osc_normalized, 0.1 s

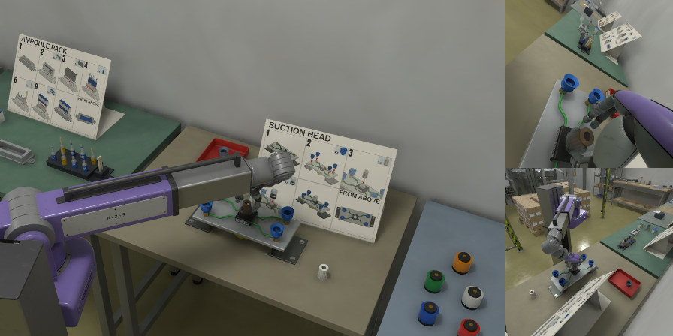R 403 -503 129, 0 -1 -100, 64 76 -1, 47, tips 15 16 122, 24 78 123, 6 79 123, -8 31 73, -18 31 65. Camera -945 -579 1392, 77 4 -64, 7 -100 3

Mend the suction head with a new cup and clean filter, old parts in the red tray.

[0.000, 0.000, 0.000, 0.003, -0.008, -0.320, -0.02, 0.000, 0.000, 0.000, 0.000, 0.000, 0.000, 0.000, 0.000, 0.000, 0.000, 0.000, 0.000, 0.000, 0.000, 0.000]
